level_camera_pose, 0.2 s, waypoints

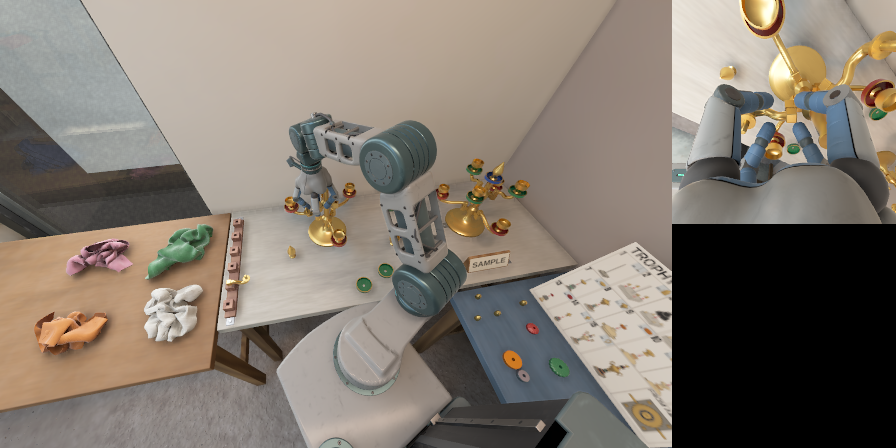R -64 578 555, 3 100 3, 100 -4 7, 44, tips 0 -32 157, 32 0 157, 0 31 157, -31 0 157. Base. Head -33 51. Camera 1549, 0 77 63, 100 0 0
R484644389503600503600496507044t500500500i500500500m500500500r500500500 B500500500 E500500

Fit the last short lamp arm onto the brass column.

R484642389503600503600496507041t500502501i498500501m500499501r501500501
